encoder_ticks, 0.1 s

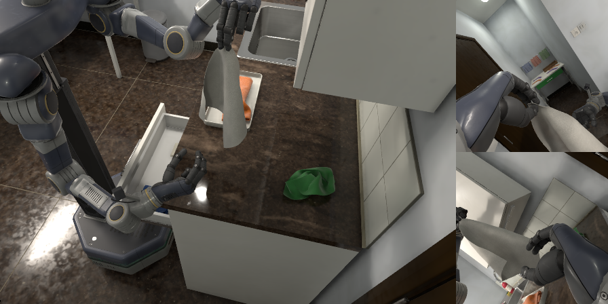R joints 72 5 -47 99 109 -67 5, 467 -172 1093, 12 96 26, 97 -17 19, 30, tips 15 24 125, 24 70 125, 6 70 126, -10 40 67, -21 39 59. L joints -17 96 28 47 48 -115 -48, 524 -41 1353, -6 -57 -82, 8 81 -58, 0, tips 14 -43 122, 23 -54 124, 6 -54 124, -10 -43 56, -22 -42 51. Torso joints 603. Base. Camera 658 -655 1761, -11 61 -79, 97 23 3
2870,2107,1514,3169,3291,1291,2107,30,15,24,125,24,70,125,6,70,126,-10,40,67,-21,39,59,1854,3136,2368,2585,2594,735,1507,0,14,-43,122,23,-54,124,6,-54,124,-10,-43,56,-22,-42,51,603,0,0,2048

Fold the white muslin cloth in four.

2846,2154,1504,3130,3329,1283,2107,30,15,24,125,24,69,125,6,70,126,-10,40,66,-21,39,60,1882,3148,2328,2515,2665,736,1478,0,17,-52,118,22,-49,122,5,-49,121,-10,-43,56,-21,-41,52,606,0,0,2048
